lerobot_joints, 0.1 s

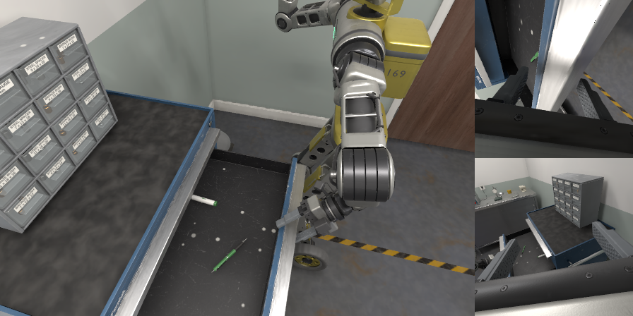R joints 59 28 2 131 -90 87 7, 353 -101 557, 41 90 -16, 91 -40 10, 110. L joints 12 93 -118 126 -60 -85 -130, 129 455 64, 73 38 -57, -61 0 -79, 75. Torso joints 435. Camera 165 859 793, 18 -64 -74, -96 -27 0
{"right_j1.pos": 59.3, "right_j2.pos": 27.6, "right_j3.pos": 2.2, "right_j4.pos": 131.0, "right_j5.pos": -89.9, "right_j6.pos": 87.4, "right_j7.pos": 7.2, "right_grip.pos": 100, "left_j1.pos": 11.9, "left_j2.pos": 93.0, "left_j3.pos": -117.6, "left_j4.pos": 126.5, "left_j5.pos": -60.4, "left_j6.pos": -84.6, "left_j7.pos": -129.7, "left_grip.pos": 68, "t1.pos": 434.7}

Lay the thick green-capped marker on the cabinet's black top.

{"right_j1.pos": 59.3, "right_j2.pos": 27.6, "right_j3.pos": 2.2, "right_j4.pos": 131.0, "right_j5.pos": -89.8, "right_j6.pos": 87.4, "right_j7.pos": 7.2, "right_grip.pos": 100, "left_j1.pos": 9.1, "left_j2.pos": 94.2, "left_j3.pos": -120.1, "left_j4.pos": 129.7, "left_j5.pos": -64.2, "left_j6.pos": -88.7, "left_j7.pos": -129.3, "left_grip.pos": 68, "t1.pos": 434.8}
